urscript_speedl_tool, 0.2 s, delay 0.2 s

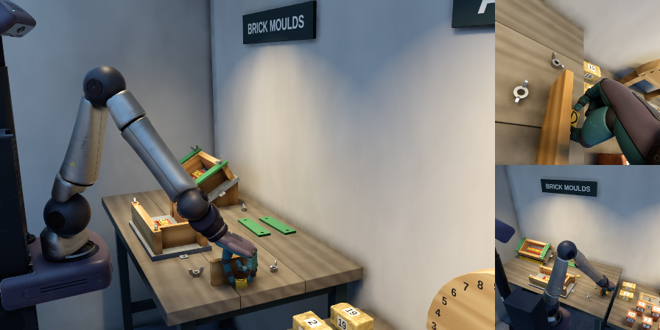R -26 547 1132, 0 100 0, 99 0 10, 16, tips 15 25 124, 15 69 125, 7 43 74, -10 40 66, -22 39 60. Base. Camera 575, 0 22 98, 100 2 0

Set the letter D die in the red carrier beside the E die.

speedl(in_tool([0.000, 0.000, 0.000, 0.00, 0.00, 0.00]), a=5)
rq_move(224)
set_thumb([0.001, 0.008, -0.001])
set_index([-0.002, 0.002, 0.000])
set_middle([0.000, 0.000, 0.000])
set_ring([0.000, 0.000, 0.000])
set_little([0.000, 0.000, 0.000])
set_base([0.000, 0.000, 0.00])
